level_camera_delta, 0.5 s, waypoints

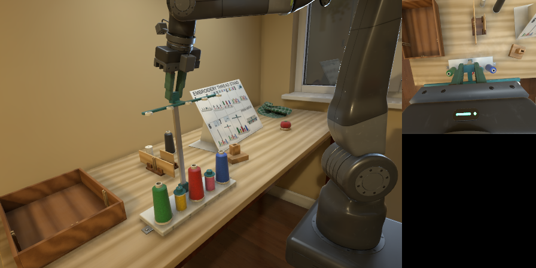R -80 98 624, -24 94 24, 70 0 72, 24. Base. Camera 419, -2 33 94, 100 7 0

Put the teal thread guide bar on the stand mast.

R500513499501500500476 B500500500
